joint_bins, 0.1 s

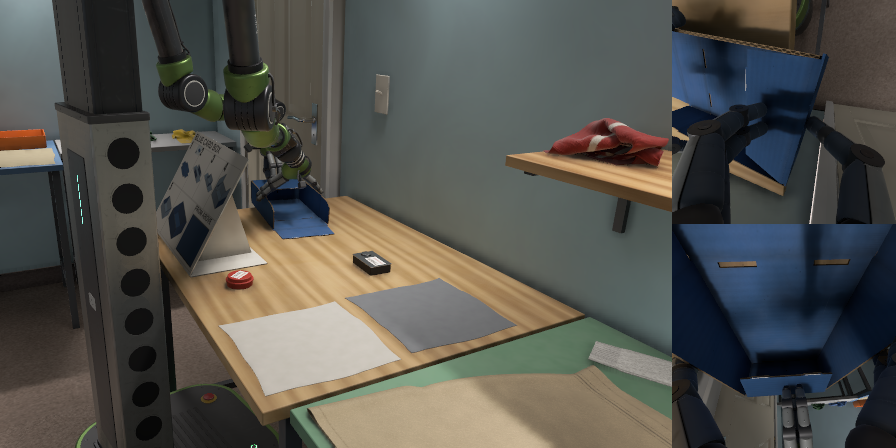R joints -45 11 64 -36 -37 -89, 472 170 58, 10 46 -88, -97 23 2, 126, tips 0 -101 128, 12 103 128, -12 97 132. L joints 14 9 75 -17 -76 -114, 500 309 75, -8 -35 -93, 22 91 -36, 42, tips 0 33 145, 12 -27 146, -12 -25 146. Torso joints 782. Base. Camera -481 -1243 537, 60 74 -32, 78 -62 3

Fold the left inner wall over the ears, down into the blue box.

128 128 128 128 128 128 255 128 128 128 128 128 128 128 128 128 128 128 128 128 128 128 87 128 128 128 128 128 128 128 128 128 128 128 128 128
